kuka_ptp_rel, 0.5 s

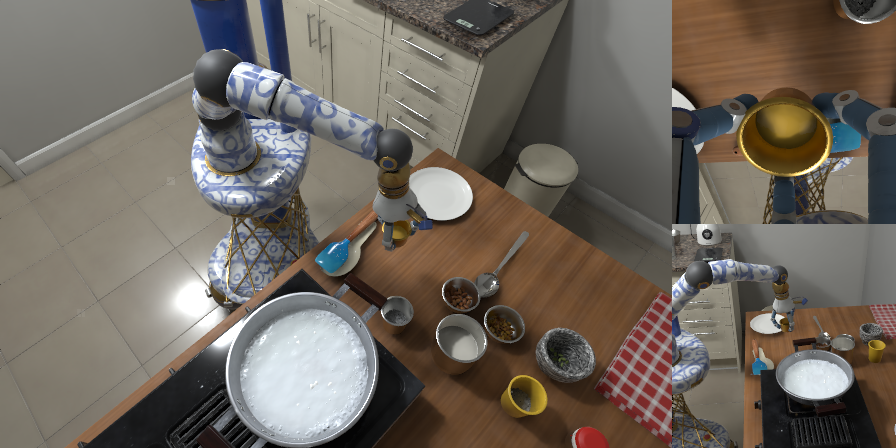R joints -19 41 53 86 146 -62 -21, 378 440 187, 4 13 -99, 14 -98 -13, 48, tips 0 -31 146, 28 17 146, -28 16 146. Torso joints 476. Camera 902 328 965, -58 -3 -82, -2 100 -2

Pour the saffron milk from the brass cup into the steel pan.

PTP_REL {A1 0.49, A2 -0.69, A3 0.64, A4 -1.02, A5 0.68, A6 -1.57, A7 -0.76}
GRIP(33.3)
